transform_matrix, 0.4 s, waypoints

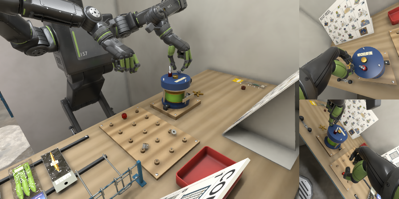R 384 -7 174, -1 0 -100, 91 42 0, 13, tips 18 27 106, 18 67 108, 6 43 74, -10 40 66, -22 39 60. L 466 203 159, 1 0 -100, -89 -45 -1, 19, tips 16 -30 124, 24 -64 125, 6 -64 125, -10 -40 62, -22 -39 55. Base. Camera 920 -343 408, -67 55 -49, 66 75 -7
right matrix: -0.420 0.907 -0.007 0.384 0.907 0.420 0.004 -0.007 0.006 -0.005 -1.000 0.174; gripper: 0.013; thumb: 0.018 0.027 0.106; index: 0.018 0.067 0.108; middle: 0.006 0.043 0.074; ring: -0.010 0.040 0.066; little: -0.022 0.039 0.060
left matrix: 0.446 -0.895 0.007 0.466 -0.895 -0.446 0.000 0.203 0.003 -0.006 -1.000 0.159; gripper: 0.019; thumb: 0.016 -0.030 0.124; index: 0.024 -0.064 0.125; middle: 0.006 -0.064 0.125; ring: -0.010 -0.040 0.062; little: -0.022 -0.039 0.055
base: 0.000 0.000 0.000

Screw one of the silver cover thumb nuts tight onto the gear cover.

right matrix: -0.420 0.907 -0.007 0.384 0.907 0.420 0.004 -0.007 0.007 -0.005 -1.000 0.173; gripper: 0.014; thumb: 0.018 0.026 0.106; index: 0.017 0.068 0.108; middle: 0.006 0.044 0.074; little: -0.021 0.039 0.059
left matrix: 0.976 -0.219 0.004 0.465 -0.219 -0.976 0.009 0.202 0.002 -0.009 -1.000 0.155; thumb: 0.015 -0.030 0.124; index: 0.024 -0.063 0.125; ring: -0.010 -0.040 0.065; little: -0.021 -0.039 0.060
